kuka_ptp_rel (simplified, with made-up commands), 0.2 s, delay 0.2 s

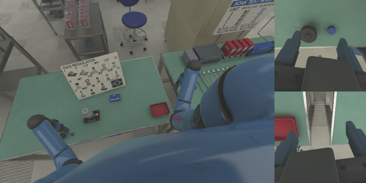R joints 43 11 100 0 -111 -43, 385 -495 177, 0 0 -100, 0 -100 0, 94. L joints 25 5 92 0 -97 -48, 434 383 93, 0 1 -100, -39 -92 -1, 71. Torso joints 828. Base. Camera 91 -25 916, 45 -19 -87, -39 -92 0

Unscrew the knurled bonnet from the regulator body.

L: PTP_REL {A1 -5.65, A2 0.64, A3 3.43, A4 0.09, A5 -4.19, A6 0.33}
